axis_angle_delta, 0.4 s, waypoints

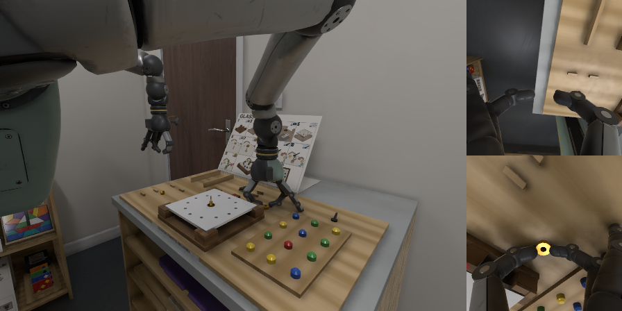R 580 -100 16, 1 -1 -100, 71 -70 2, 15, tips 0 -18 129, 23 93 137, 0 15 130, -23 93 137. L 486 324 124, 0 -1 -100, 7 -100 1, 25, tips 0 22 129, 23 -101 130, 0 -20 131, -23 -101 130. Base. Camera 93 -452 303, 69 69 -22, 71 -71 0

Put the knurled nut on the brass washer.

right position: -0.4 0.2 2.2; rotation: 0.69 0.66 -0.29 0.9; gripper: 0.1; thumb: 0.0 0.3 -0.2; index: 0.0 -0.8 0.5; middle: 0.0 -0.4 -0.1; ring: 0.0 -0.8 0.5
left position: 0.0 0.0 0.0; gripper: 1.9; thumb: 0.0 -0.2 -0.1; index: 0.0 0.1 0.1; middle: 0.0 0.4 -0.2; ring: 0.0 0.1 0.1
base: 0.1 0.0 0.1
